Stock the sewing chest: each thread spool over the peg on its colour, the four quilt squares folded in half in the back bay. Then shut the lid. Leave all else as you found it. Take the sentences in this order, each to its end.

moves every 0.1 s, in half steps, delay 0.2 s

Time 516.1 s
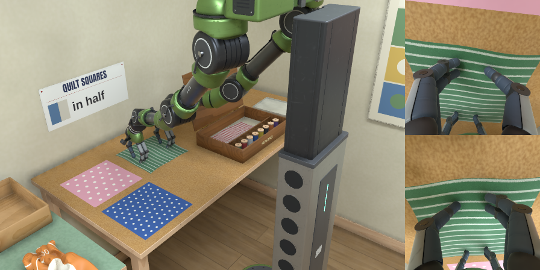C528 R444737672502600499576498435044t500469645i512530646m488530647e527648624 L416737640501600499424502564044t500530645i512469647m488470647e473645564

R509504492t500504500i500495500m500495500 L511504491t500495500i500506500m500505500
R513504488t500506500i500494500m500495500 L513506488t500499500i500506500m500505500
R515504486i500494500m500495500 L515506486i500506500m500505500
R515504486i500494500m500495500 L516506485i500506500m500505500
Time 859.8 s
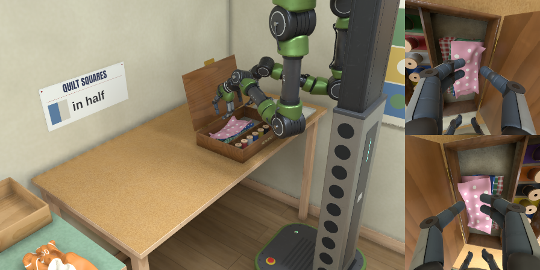C528 R545702712484598514575521437027t500477645i512521646m488521646e648670670 L515702676484598514425479563027t500523645i512479646m488479646e574670582

R497506503t500504500i500497500m500496500 L500496492
R490516508501500501500i500496500 L498492485
R482530514503500503500t500504500i500496500m500496500 L496488472
R477540517503500506500t500504500i500496500m500496500 L493486464
R477548517503500506500t500501500i500499500m500499500 L491482457
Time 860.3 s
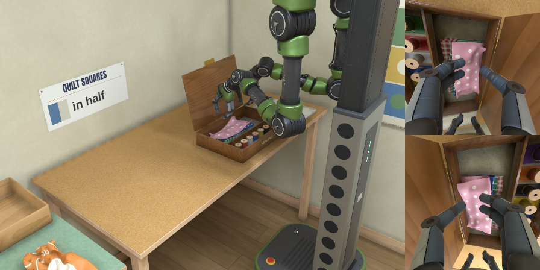C528 R545703712484598514575521437022t500480645i512520646m488519646e648670670 L515702676484598514425479563027t500523645i512479646m488479646e575670582

R478550515503500506500t500506498i500496499m500496499 L491482454
R481554512504500504500t500502500i500499500m500499500 L492482452
R485556511504500504500t500506498i500495499m500495499 L492484452
R490558508t500499500i500500501m500499500 L492484452
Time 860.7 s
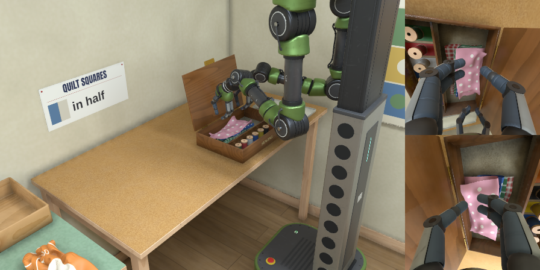C528 R541710715482597515574523437015t500484645i512516646m488516646e646670670 L513699669484598514425479563027t500523645i512479646m488479646e577670578

R492558506t500505498i500496499m500495499 L491486454
R496560504t500497502i500501501m500502501 L491490454
R499558501 L489492452
R500550500 L489494452
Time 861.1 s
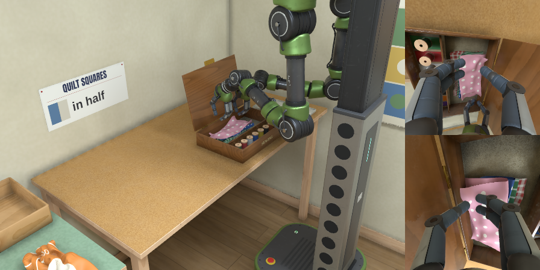C528 R538719716481597517574526438009t500487644i512514646m488512646e645670671 L512697662484598514425479563027t500523645i512479646m488479646e580669574

R501540499 L489496452
R503524497 L489498452500498500500
R507512495 L489498452
R510504492 L494500456500496500500
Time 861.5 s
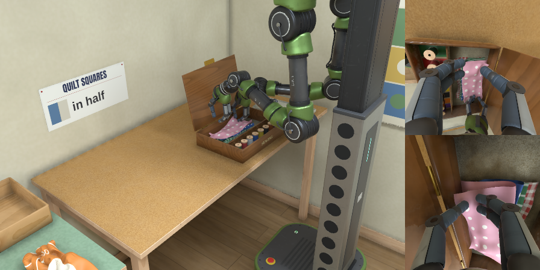C528 R538728717481597517574526438013t500485646i512514647m488514647e644670671 L510696655484598514425479563027t500523645i512479646m488479646e584668571

R514500491 L497498470
L501500482
hold
hold
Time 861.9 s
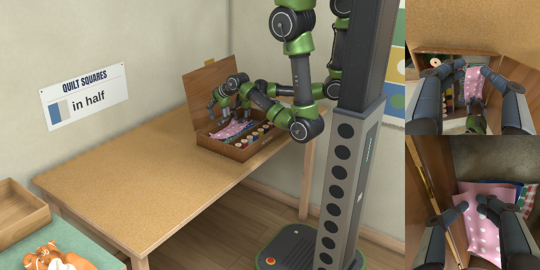C528 R539730716480597517574526438013t500484646i512514647m488514647e645670671 L508696648484598514424479562027t500523645i512479646m488479646e589667569

hold
hold
R504500496 L500498492500494500500
R508500494 L496498483501488499500
R512500492 L494498471504482498500
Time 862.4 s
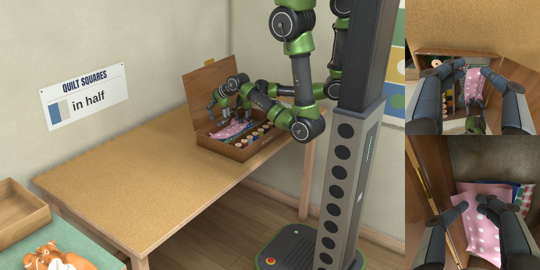C528 R540730716481597517574526438013t500484646i512514647m488514647e646670670 L508696647484598513424479562027t500523645i512479646m488479646e589667569

R512498492499500501500 L491498462504476498500
R508490494 L491498457504474498500
R506480497 L489498452504472496500
R504464498 L489498452504470496500
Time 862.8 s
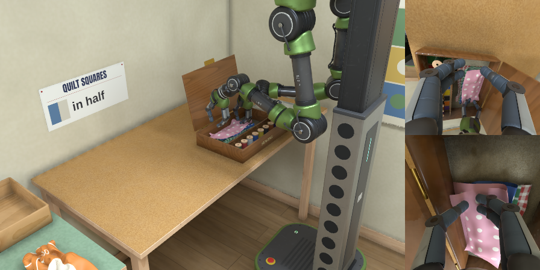C528 R541730715480597517574526438013t500484646i512514647m488514647e647670670 L507696643484598514419479555027t500523645i512479646m488479646e591667568

R504452498 L488498451504470496500
R504444496499500499500 L488500451504470498500
R504440496497500497500 L488500451506470497500
R505438494497500494500 L488498451506470497500
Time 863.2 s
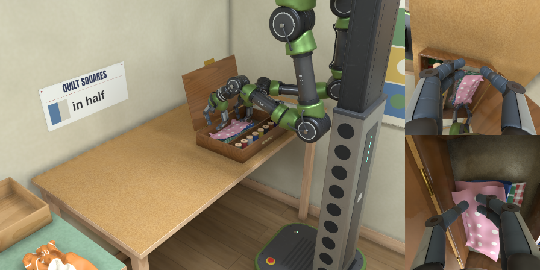C528 R541725714480597516574526437013t500484646i512514647m488514647e648670670 L505696636484598514411480540027t500523645i512479646m488479646e594666568

R507438495 L489498452504470496500
R507440495498500496500 L489498452504470496500
R507442495497500497500 L489498452503472497500
R506450497497500497500 L491498459503476497500
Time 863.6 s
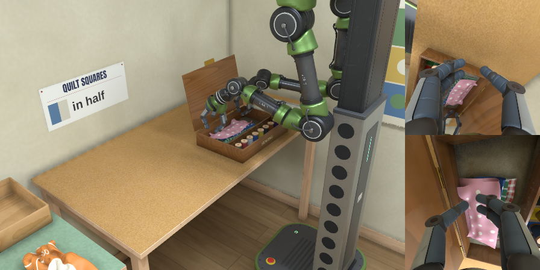C528 R542716714482597515574524437013t500484646i512514647m488514647e648670670 L503696628484598514405481524027t500523645i512479646m488479646e598665569

R506460497 L491498468501480499500
R503474497 L495498479
R503486497499500499500
hold
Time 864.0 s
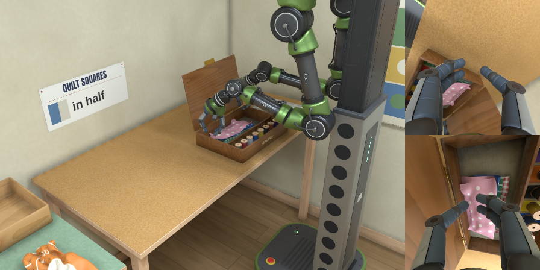C528 R543708713483598514574522437013t500484646i512514647m488514647e647670670 L501696622484598513402482510027t500523645i512479646m488479646e600665570

hold
hold
hold
B492501500
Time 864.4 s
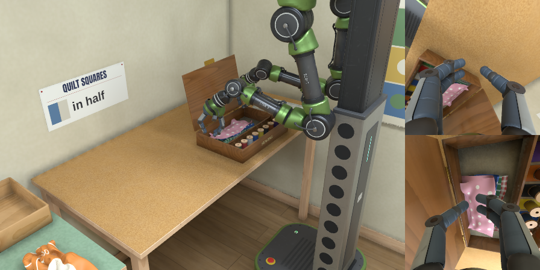C528 R543706713484598513575521437013t500484646i512514647m488514647e647670670 L500696620484598513402483508027t500523645i512479646m488479646e600665571

B478502500
B462505499
B451507499
B444507499
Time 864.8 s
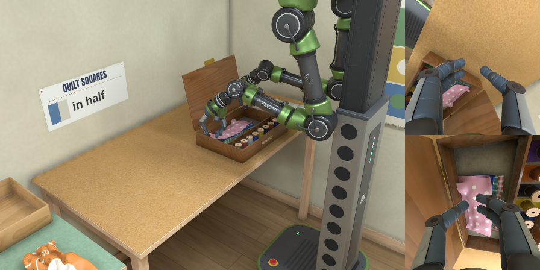C528 R546707710484598513575520437013t500484646i512514647m488514647e649670667 L503696617484598512402483508027t500523645i512479646m488479646e603665568

B444507499
R497500503 B450507499
B461506499
B474503500
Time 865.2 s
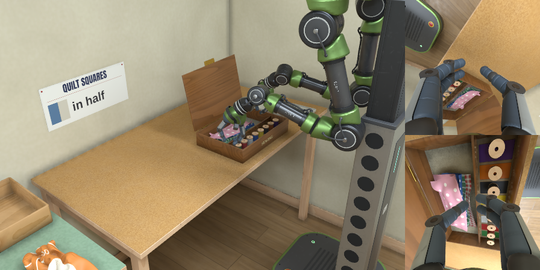C528 R565705690484598514574521437013t500484646i512514647m488514647e666670650 L522695598483598513402482508027t500523645i512479646m488479646e619664551

hold
hold
hold
hold
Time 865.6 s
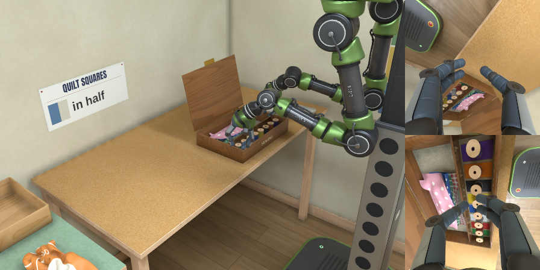C528 R571705684484598514574521436013t500484646i512514647m488514647e673670641 L528695591483598513402482508027t500523645i512479646m488479646e626665542

hold
hold
hold
hold
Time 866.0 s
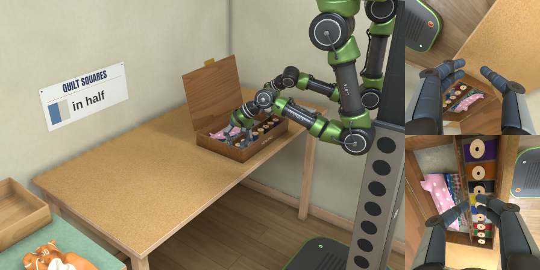C528 R569706685484598513574521436013t500484646i512514647m488514647e673670642 L527696593484598513402483508027t500523645i512479646m488479646e626665542

hold
hold
hold
hold
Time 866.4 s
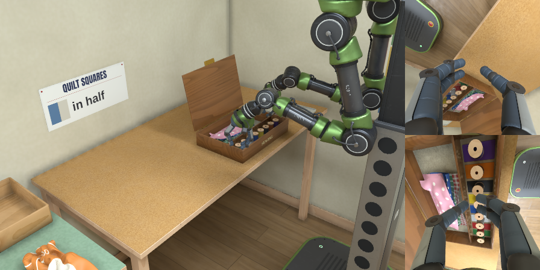C528 R570706685484598513574521436013t500484646i512514647m488514647e673670641 L527696592484598513402483508027t500523645i512479646m488479646e626665542

hold
R496484502t500496500i500504500m500504500
R486468506t500488500i500512500m500512500
R471444511499500499500
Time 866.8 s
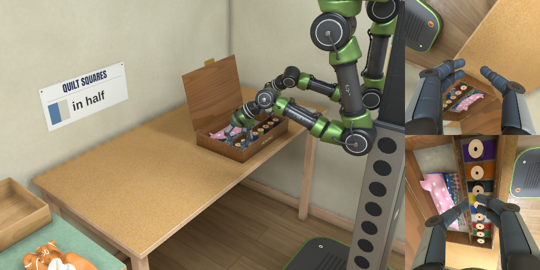C528 R570706685484598513574521436013t500484646i512514647m488515647e673670641 L527696592484598513402483508027t500523645i512479646m488479646e626665542

R461428516
R453416519497500497500
R450412522
R447412522498500496500
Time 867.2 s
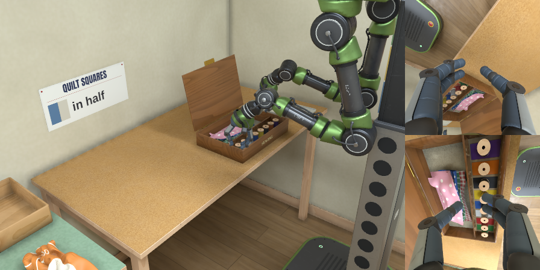C528 R565697687484598513574520436035t500473646i512525647m488526647e667670643 L527696592484598513402482508027t500523645i512479646m488479646e626665542

R446414524
R445416525
R443416527497500497500
R443418527
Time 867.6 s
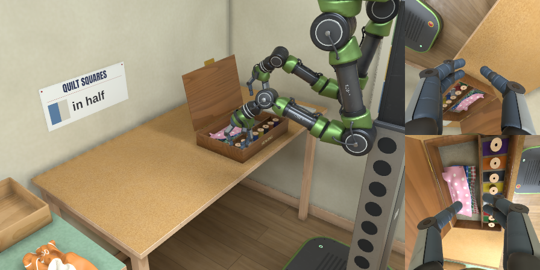C528 R556684690486598512575518436037t500473646i512526647m488526647e653669648 L527696592484598513402483508027t500523645i512479646m488479646e626665542

R440420527497498497500
R440422527
R439424529499500499500
R438426530500500497500
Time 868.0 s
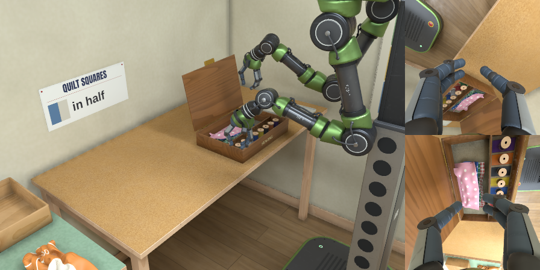C528 R547671695488599510575516436037t500473646i512526647m488526647e638664653 L527696592484598513402483508027t500523645i512479646m488479646e626665542

R436426532498500496500
R436424532497500494500
R434422532494500495500
R431422532493500493500
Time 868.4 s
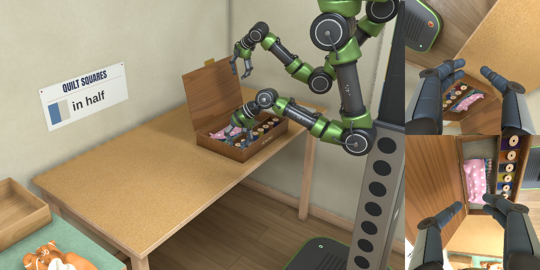C528 R536659700490599509576514436037t500473646i512526647m488526647e624657659 L527696592484598513402483508027t500523645i512479646m488479646e626665542

R429422533493500493500
R427430536493500493500
R426442541494500492500
R422462548494500492500
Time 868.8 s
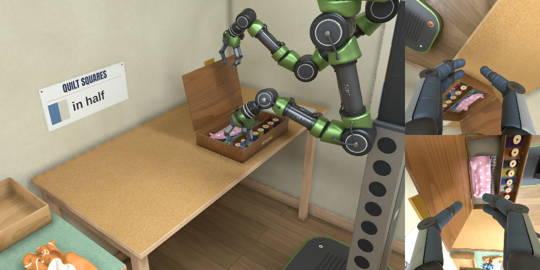C528 R525647705494600505576508436037t500473646i512526647m488526647e609645665 L527696592484598513402483508027t500523645i512479646m488479646e626665542

R418478555494500492500
R417488559493500493500
R419496559493500493500
R443506545494500495500
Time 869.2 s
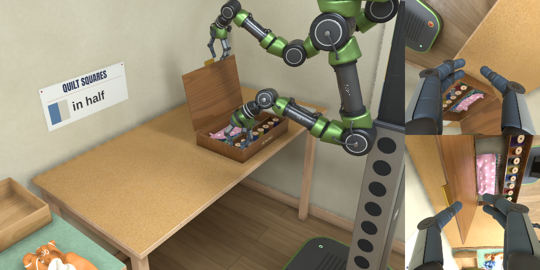C528 R512641713500600501576501435037t500473646i512526647m488526647e597629671 L527696592484598513402483508027t500523645i512479646m488479646e627664542

R467516527
R489516512
hold
hold
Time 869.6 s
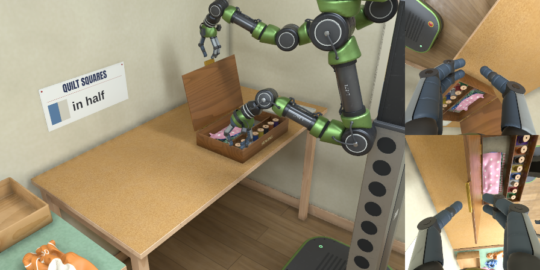C528 R502643720503600498576496436037t500473646i512526647m488526647e590613677 L527696592484598513402483508027t500523645i512479646m488479646e627664542

hold
hold
R501506499
R503512500
R504522498
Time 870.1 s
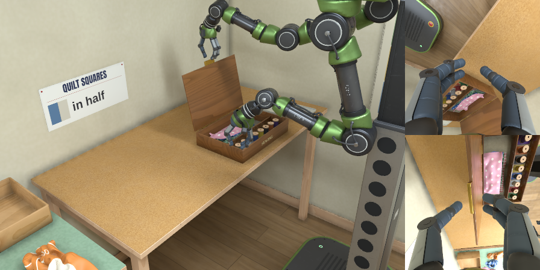C528 R502644720503600498576497435037t500473646i512526647m488526647e590613677 L527696592484598513402483508027t500523645i512479646m488479646e627664542

R504530498
R504530498
R503524500
R503514500
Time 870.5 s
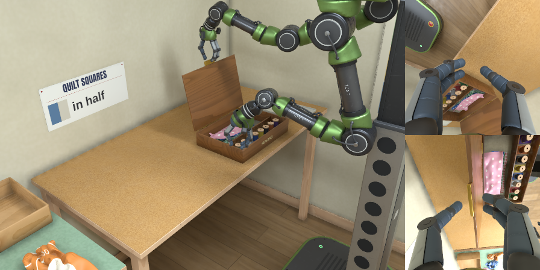C528 R502647720503600498576497435037t500473646i512526647m488526647e591614677 L527696592484598513402483508027t500523645i512479646m488479646e627664542

hold
hold
hold
hold
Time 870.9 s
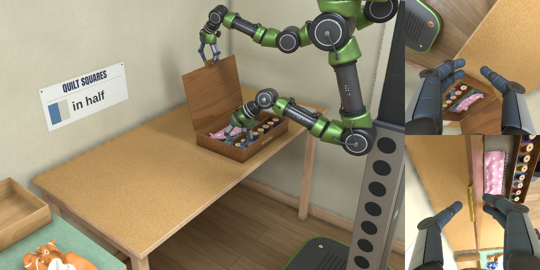C528 R502650720503600498576497435037t500473646i512526647m488526647e591616676 L527696592484598513402483508027t500523645i512479646m488479646e627664542

hold
hold
R504498498
hold
hold
R504498498
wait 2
Rt500505500i500495500m500496500
Rt500506500m500495500
Rt500506500i500495500m500495500
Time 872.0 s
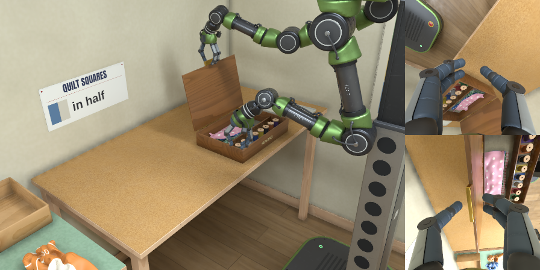C528 R502650720503600498576497435036t500473646i512526647m488526647e591616676 L527696592484598513402483508027t500523645i512479646m488479646e627664542

Rt500506500i500495500m500495500
Rt500506500i500495500m500495500
Rt500506500i500495500m500495500
Rt500506500i500495500m500495500
